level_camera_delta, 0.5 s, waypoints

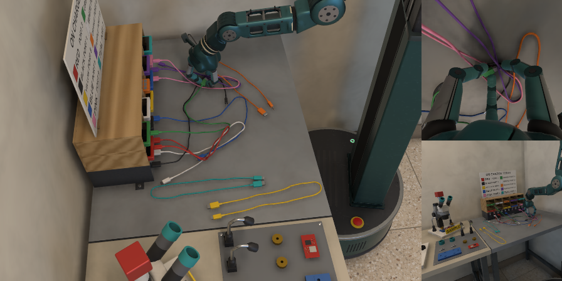R -83 1039 1078, -6 98 20, 98 2 18, 25, tips 0 -17 153, 26 15 153, -13 8 153. Base. Camera 1058, -5 78 62, 100 6 0

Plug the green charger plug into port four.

R499485494500500499499t500498499i500500500m501499501 B500500500
